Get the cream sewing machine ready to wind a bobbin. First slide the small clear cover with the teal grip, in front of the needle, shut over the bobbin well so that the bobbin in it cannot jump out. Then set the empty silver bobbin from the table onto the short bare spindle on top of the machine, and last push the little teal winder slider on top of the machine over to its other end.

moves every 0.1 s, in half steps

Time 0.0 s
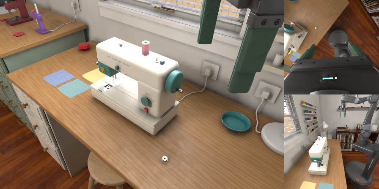C539 R530535310500600500507500400110e446483270

R500500500500500500460
R493506507500498498460
R486518521502496496460
R474534540505494492500
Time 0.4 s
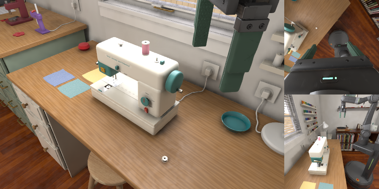C539 R528538313502600501509501400094e445483270

R462550561505490490460
R453558572507488489460
R452562576507486487460
R455562574507486487460
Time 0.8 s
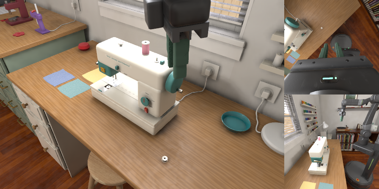C539 R518551328511599505519503402015e442483266

R454562576507488489476
R452562576507488489500
R452562576507486487500
R453560574509486487500
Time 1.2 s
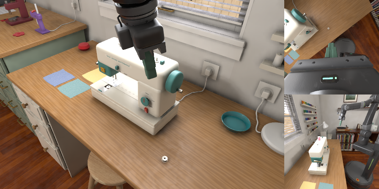C539 R508564345519597511528505404000e443483267

R454560576509488489500
R454562576507488489500
R454562576507486487500
R454562576507486487500
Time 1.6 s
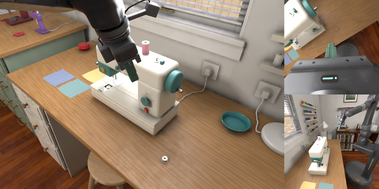C539 R498577361527595518538507408000e445483274

R452562576507486489500
R454562576507488489500
R454562576509488487500
R454562576509486487500
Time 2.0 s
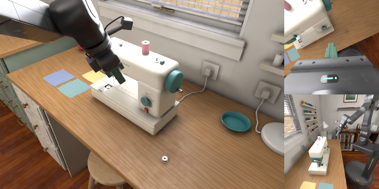C539 R488591378534591526547507412000e446485289

R452560576507486489500
R454560576507486489500
R454560576507486487500
R454562576507488487500
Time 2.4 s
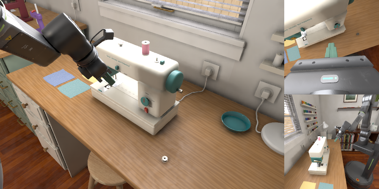C539 R478604394539586533556506417000e444490307

R454562576509488489500
R454560576509486489500
R454560576507486487500
R454560578507486487500
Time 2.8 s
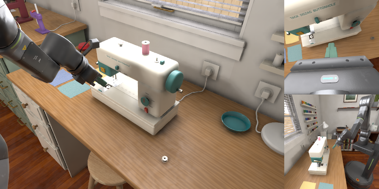C539 R468617410543580541564504423000e440499326

R454560578507486489500
R454560578507488489500
R456560578509488487500
R458556574509488487500
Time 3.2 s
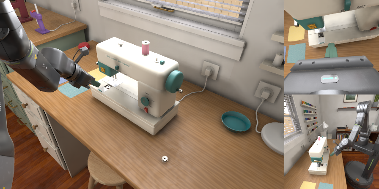C539 R457630427546574549571502430000e435512342

R461550567507488489500
R469540551505490492500
R481526534505492494500
R490512517
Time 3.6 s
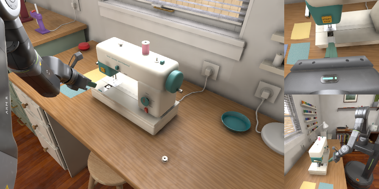C539 R451638437547570554576500435000e432523352

hold
hold
hold
hold
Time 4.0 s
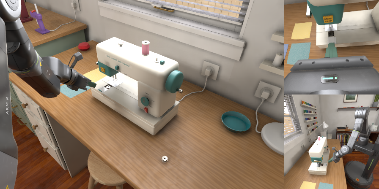C539 R451638437547569554576500435000e432524353

hold
R504498498
hold
hold
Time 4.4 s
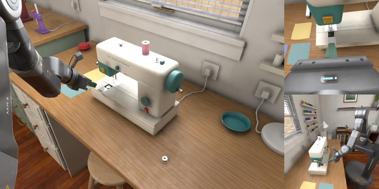C539 R451638437547569554576500435000e432524353

R500502498
R504516500
R506530505
R509542511
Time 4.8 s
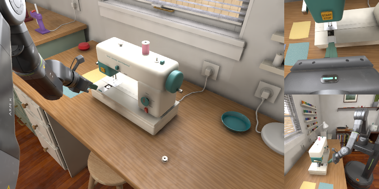C539 R452643438547570554576500435000e432527355

R513542513
R518528518
R522510520
R522500522
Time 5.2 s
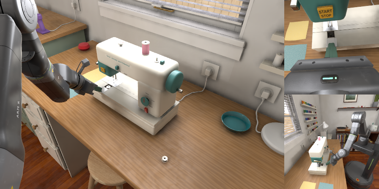C539 R456648442547570554576500435000e434532359

R520498522
R522498524
R522498524
R520498520
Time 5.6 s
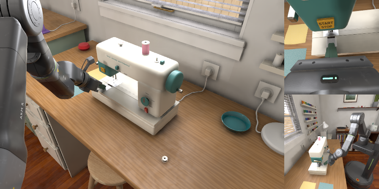C539 R460648447547570554576500435000e437535361

R516498518
R511498511
hold
hold
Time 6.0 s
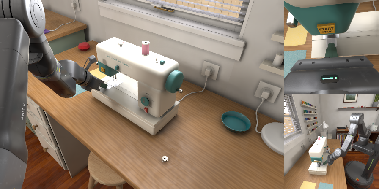C539 R461648448547570554576500435000e438535361

R493492489496496498500
R481482470490492495540
R478474438482488494540
R488472414475486493540
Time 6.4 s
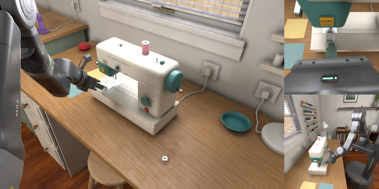C539 R458644440546574550580491440000e435530357

R523482408469490493540
R557498411467494493540
R577506413464496496523
R583506414464498498500
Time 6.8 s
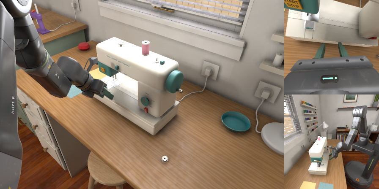C539 R469644421546582533582475449044e438521351

R581506416466496503500
R579506415467496505500
R577506415469496509500
R577506417471494513500
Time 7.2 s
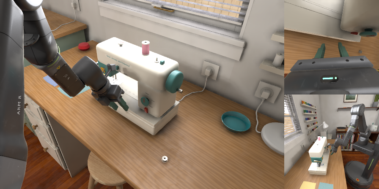C539 R486645404541590515586468459044e447517347

R577508417474494516500
R577506417478496518500
R574504419484498521500
R572504421488498521500
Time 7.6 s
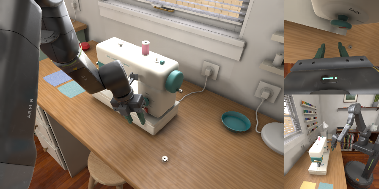C539 R502647386527596503591476466044e459513342

R572506423492498521500
R574506425496500522500
R574508425498504520500
R570516426500504518500
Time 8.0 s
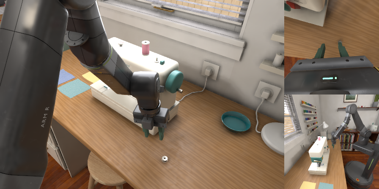C539 R517649370511599500593489465044e474512336

R556536437500502518500
R541552454500502516500
R523548472499500512500
R509532487
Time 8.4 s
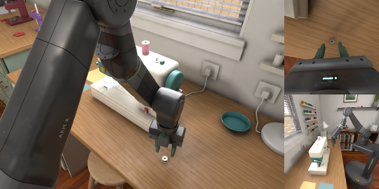C539 R525658362501600500594500465044e487518335

R503514494500500502500
hold
hold
hold
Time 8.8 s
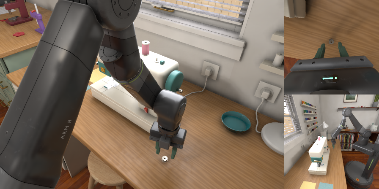C539 R525659362500600500593500464044e489519336

hold
hold
R496498500
hold
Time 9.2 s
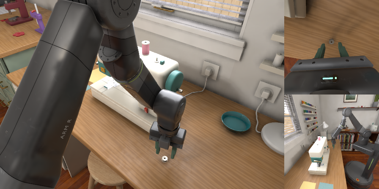C539 R525659362500600500593500464044e489519336

hold
hold
R498512498
R500524500
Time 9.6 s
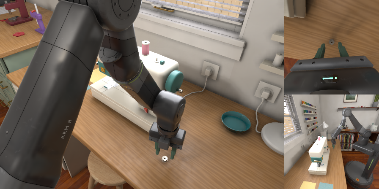C539 R525661362500600500593500464044e489520337

R500532500
R500532500
R500526498
R498518498
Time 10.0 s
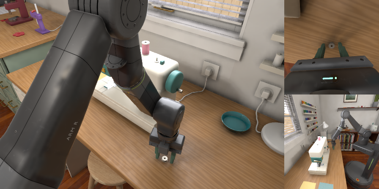C539 R525668362500600500593500464044e491525340

R498510498
hold
hold
R498498498500500500465
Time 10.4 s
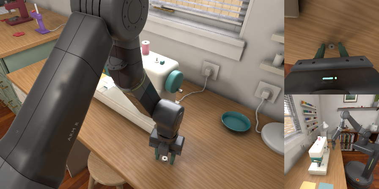C539 R525669362500600500593500464044e491526341

hold
hold
R500498500
hold
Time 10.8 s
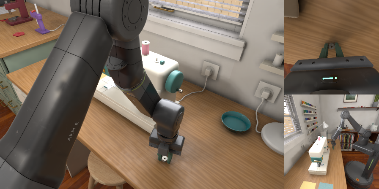C539 R525669362500600500593500464020e491526341

hold
R498494498
R498478498500498500500
R498458498500494500500
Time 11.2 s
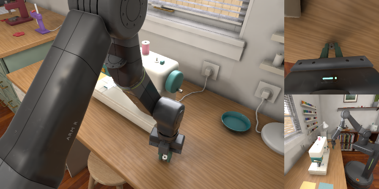C539 R525666362500600500594500465020e491525340

R498430502500492500500
R495408506500490500500
R491402511500482500500
R490408515500472500500
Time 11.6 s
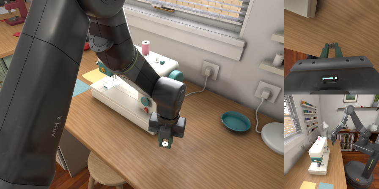C539 R524647364500600500597500476020e484513332

R490406519500468500500
R488400521500468500500
R486396521500468500500
R488394521498468500500
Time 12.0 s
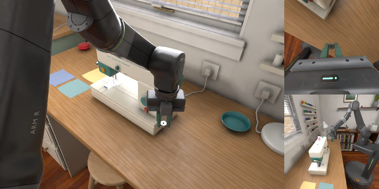C539 R522626369500600500600500500020e476503323

R488394521498470500500
R488396523500470500500
R487398525500468500500
R489402527500466500500
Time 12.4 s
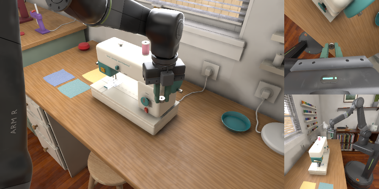C539 R519604374501600500597500524020e469497315

R491410533500464502500
R492420539500464502500
R493426554500466500500
R491432567500470500500
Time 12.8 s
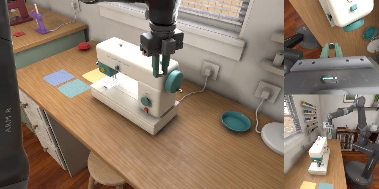C539 R518586385500600500588500548020e466495314

R494448584500470500500
R497466596502468500500
R498480598502468500500
R499488592502468500500
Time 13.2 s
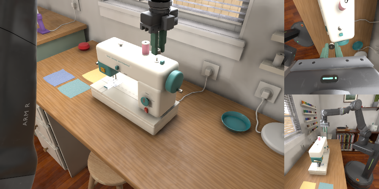C539 R517580405500600499574500567020e468503326

R498500576500474500500
R498512556500484500500
R499520534502490500500
R498520518502494500500
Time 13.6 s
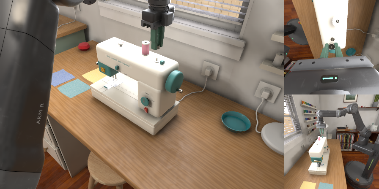C539 R517583416500600500566500576020e470511337

R499512506
hold
hold
hold
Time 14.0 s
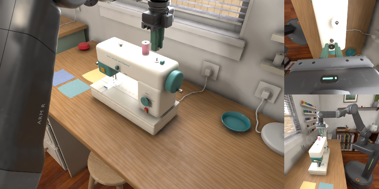C539 R517584417500600500565500576020e470512338

hold
hold
hold
hold
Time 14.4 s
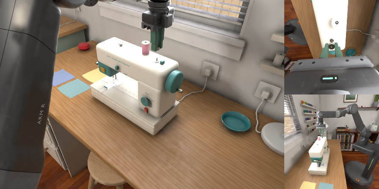C539 R517584417500600500565500576020e470512338

hold
hold
hold
R500512496
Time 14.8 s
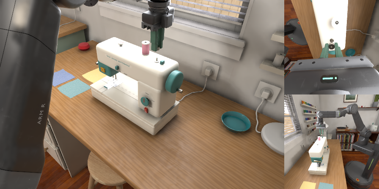C539 R517584417500600500565500576020e470512338

R502526496
R502532496
R500526496
R498520496
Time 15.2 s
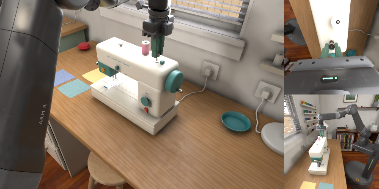C539 R518590416500600500565500576020e470513339

R498514498
R498514498
R498514498
R498516498
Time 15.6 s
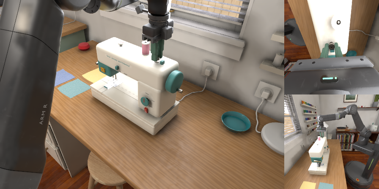C539 R518594417500600500565500576020e471514339

R498512498
R500508498
hold
hold
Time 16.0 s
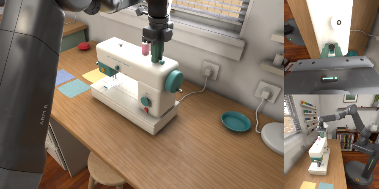C539 R518595417500600500565500576020e471514340

hold
R498500498500500500514
hold
hold
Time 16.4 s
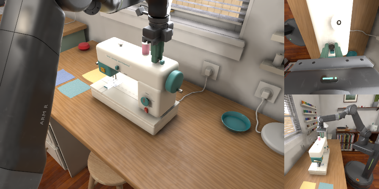C539 R518595417500600500565500576020e471514340

hold
hold
hold
R503496494
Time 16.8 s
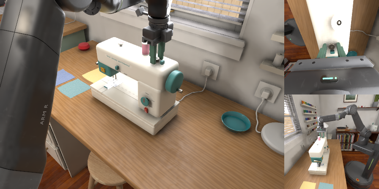C539 R518596417500600500565500576034e471514340

R514496485
R522494478
R522496478
R516496483
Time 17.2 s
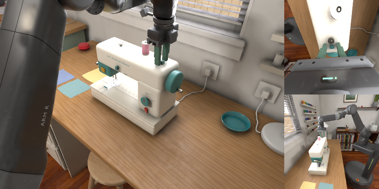C539 R522595413500600500565500576034e472513338

hold
hold
R498498498500500498475
hold
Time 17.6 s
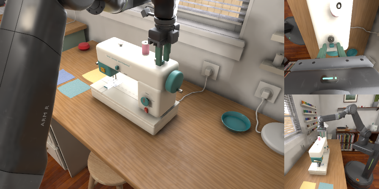C539 R522595412500600500565500576034e473513337

hold
hold
hold
hold
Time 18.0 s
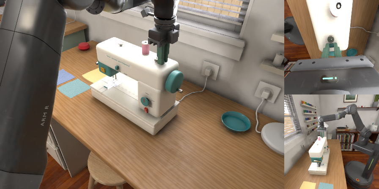C539 R522595413501600500565500576015e473513337

hold
R503498492
R509498487
R514498483
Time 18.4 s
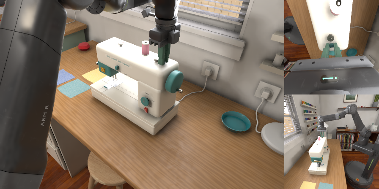C539 R523595412501600500565500576015e473512337

R516498481
R512498485
hold
hold
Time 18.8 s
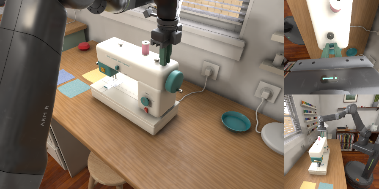C539 R524595411500600500565500576015e474512336

R505498490500500500521
R503498492
R503498492498500500500
R501496494
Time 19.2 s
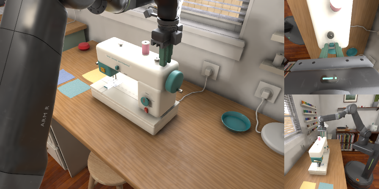C539 R525595410500600500565500576033e474512336

R500482496
R496464500500500500534
R492438497
R482418494
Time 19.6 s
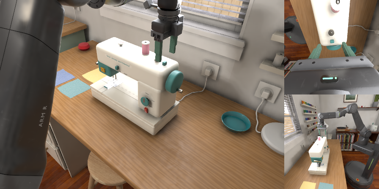C539 R524585410500600500565500576070e473511335

R477416490
R477430488
R485450490
R491468493
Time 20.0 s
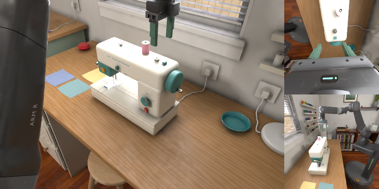C539 R520572408500600500565500576070e470506331

R494486495
hold
hold
hold
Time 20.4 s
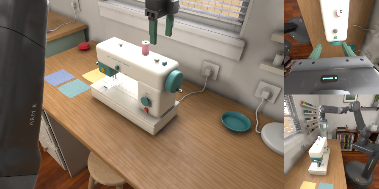C539 R519571408500600500565500576070e469506330

hold
hold
hold
hold
